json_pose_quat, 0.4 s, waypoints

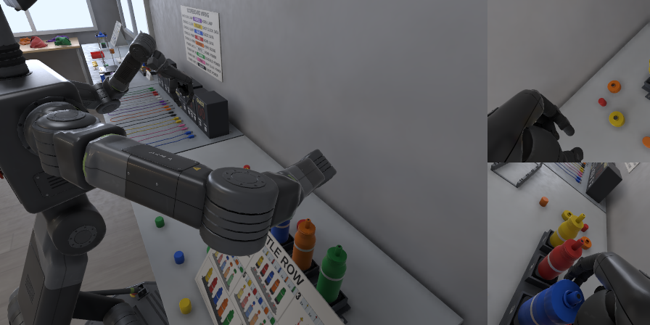R 431 -383 175, 0 -1 -100, 40 92 -1, 62, tips 15 8 124, 23 85 125, 6 85 125, -10 41 63, -21 40 57. L 451 116 351, 0 0 -100, -91 42 0, 8, tips 15 -30 125, 15 -63 126, 6 -43 75, -10 -40 66, -22 -39 59. Base. Camera -64 -742 732, 57 60 -56, 72 -69 -1
{"right": {"position": [0.431, -0.383, 0.175], "rotation": [0.000, 0.206, 0.979, -0.004], "gripper": 0.062, "thumb": [0.015, 0.008, 0.124], "index": [0.023, 0.085, 0.125], "middle": [0.006, 0.085, 0.125], "ring": [-0.010, 0.041, 0.063], "little": [-0.021, 0.040, 0.057]}, "left": {"position": [0.451, 0.116, 0.351], "rotation": [0.000, 0.537, -0.844, 0.000], "gripper": 0.008, "thumb": [0.015, -0.030, 0.125], "index": [0.015, -0.063, 0.126], "middle": [0.006, -0.043, 0.075], "ring": [-0.010, -0.040, 0.066], "little": [-0.022, -0.039, 0.059]}, "base": [0.000, 0.000, 0.000]}

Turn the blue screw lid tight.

{"right": {"position": [0.432, -0.382, 0.175], "rotation": [0.001, -0.229, 0.973, 0.000], "gripper": 0.060, "index": [0.023, 0.084, 0.125], "middle": [0.006, 0.084, 0.125], "ring": [-0.010, 0.041, 0.065], "little": [-0.021, 0.040, 0.058]}, "left": {"position": [0.452, 0.116, 0.351], "rotation": [0.001, 0.537, -0.844, 0.000], "index": [0.016, -0.063, 0.126], "middle": [0.006, -0.043, 0.074], "little": [-0.021, -0.039, 0.060]}}
